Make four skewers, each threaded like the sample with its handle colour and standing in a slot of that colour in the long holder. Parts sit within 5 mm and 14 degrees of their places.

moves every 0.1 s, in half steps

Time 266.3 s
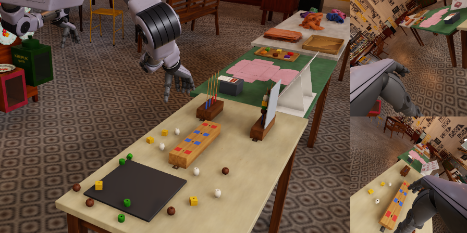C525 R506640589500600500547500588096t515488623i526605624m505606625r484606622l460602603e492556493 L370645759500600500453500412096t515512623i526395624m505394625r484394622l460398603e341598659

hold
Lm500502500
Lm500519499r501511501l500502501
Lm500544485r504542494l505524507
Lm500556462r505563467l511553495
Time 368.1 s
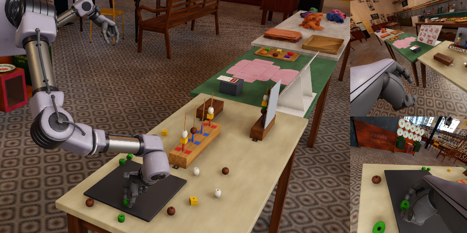C525 R473708516478597491471502596011t515529624i522566625m505543574r489540566l473538560e426623477 L428632734523593470430495429018t515476624i522431626m505456574r489460566l473462559e338623690

Rt500504500i500496500
Rt500501499
Rt501506498i500494498m500500498r500500498l500500498
Rt501507498i500492498m500500497r500500497
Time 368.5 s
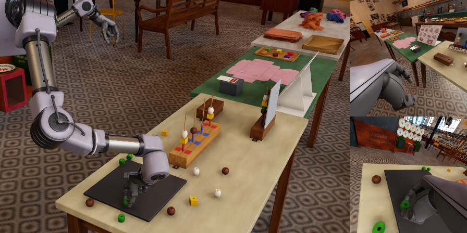C525 R472708516478597491471502596007t515531624i522563625m505543573r489540566l473538559e426623477 L428632734523593470430495429018t515476624i522431626m505456574r489460566l473462559e338623690

R500496500m500500497l500500497
R502476501t501508498m500500497r500500497
R507454508500502500500i499493498m500500497r500500497l500500498
R523436528500506500500t501508498i499492498m500500497l500500498
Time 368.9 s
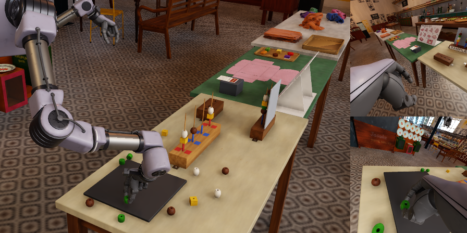C525 R473704517478597491471503596006t515531624i522562625m505543569r489540562l473538556e427620474 L428632734523593470430495429018t515476624i522431626m505456574r489460566l473462559e338623690

R538428552500510500500m500500497r500500497l500500498
R550430570502514501500
R555436577502516501500m500500497r500501497l500501498
R555444577500518500500
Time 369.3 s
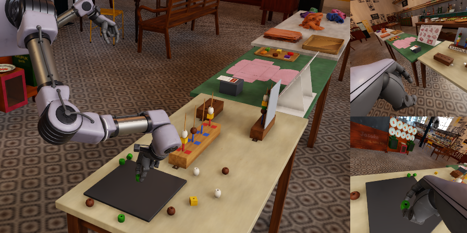C525 R481691528477597493478502598006t514531624i522562626m505543567r489540559l473538554e433618475 L428632734523593470430495429018t515476624i522431626m505456574r489460566l473462559e338623690

R557446578500518500500
R558446581500518500500t502508498m500501498r500501498l500501498
R560446582500516500500
R557448578500516500500
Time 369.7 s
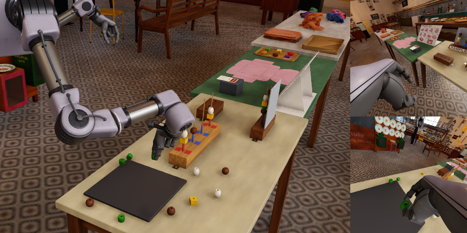C525 R495678547476597496492503600006t514531624i522562626m505544563r488541556l472539552e440625488 L428632734523593471430495429018t515476624i522431626m505456574r489460566l473462559e338623690

R559446579501518498500m500501499r500502499l500501499
R559446579501518498500
R558448581500518500500
R560448582500518500500
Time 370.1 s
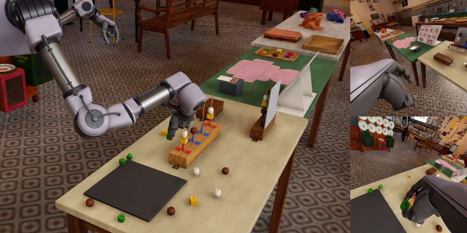C525 R507666563476597499506502600007t514531624i522562626m505545563r488543555l472540551e448630505 L428632734523593471430495429018t515476624i522431626m505456574r489460566l473462559e338623690

R558448581501518498500
R559448583501518498500
R558454585500518500500
R558464590500518500500
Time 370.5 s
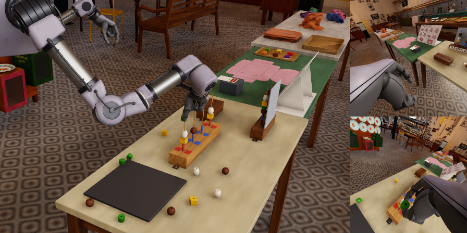C525 R518657578476597503517502599007t514531624i522562626m505545563r488543555l472540551e457629527 L428632734523593471430495429018t515476624i522431626m505456574r489460566l473462559e338623690

R556476591499518497500
R551490595499520497500
R548498598501520498500
R539506585501516498500
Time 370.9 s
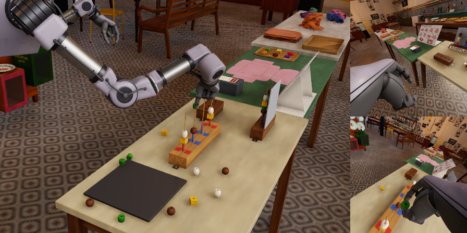C525 R531653601476597506532502595007t514531624i522562626m505545563r488543555l472540551e463623548 L428632734523593471430495429018t515476624i522431626m505456574r489460566l473462559e338623690

R530508566499512497500
R520508544499508497500
R514506528
R506506511501502498500
